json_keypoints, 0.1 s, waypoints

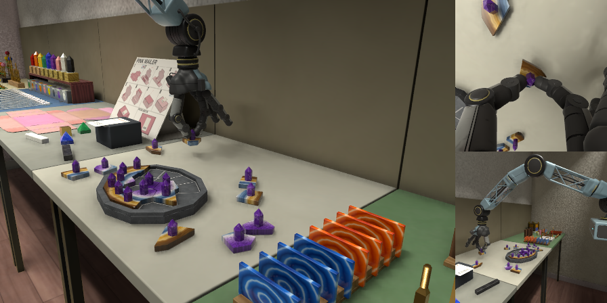R 896 177 930, 5 0 -100, 100 -2 5, 10, tips 0 -18 175, 30 116 164, 0 15 177, -30 117 164. Base. Camera 279 -646 1171, 65 70 -29, 74 -68 1
{"arm": {"points": [889.0, 176.2, 1049.8, 880.7, 176.8, 929.2, 910.4, 176.2, 930.8], "thumb": [0.0, -18.4, 175.3], "index": [30.3, 115.6, 164.1], "middle": [0.0, 14.7, 177.4], "ring": [-30.3, 116.8, 163.8]}, "base": [0.0, 0.0, 0.000]}

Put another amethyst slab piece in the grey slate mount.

{"arm": {"points": [848.8, 146.9, 1059.9, 844.5, 148.4, 939.5, 864.1, 144.5, 940.5], "thumb": [0.0, -4.8, 170.3], "index": [30.3, 107.6, 169.1], "middle": [0.0, -6.1, 168.5], "ring": [-30.3, 108.8, 169.8]}, "base": [0.1, 0.0, 0.000]}
